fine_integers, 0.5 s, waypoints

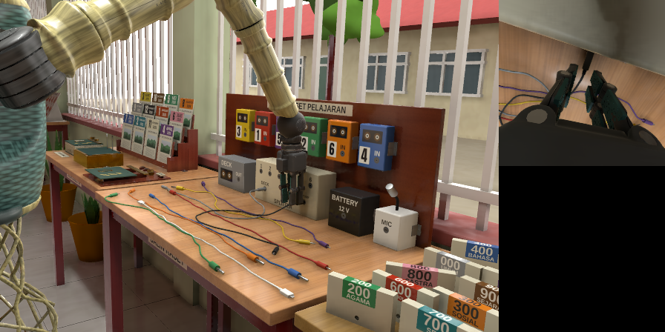R 822 -345 70, 7 -1 -100, -25 -97 -1, 26. Base. Camera -325 -1123 425, 76 63 -18, 64 -76 3
82239,-34455,7014,31118,-3899,1191,2573,0,0,0

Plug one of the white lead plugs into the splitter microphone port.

78760,-33430,9192,31290,-2566,1235,2575,39,0,5
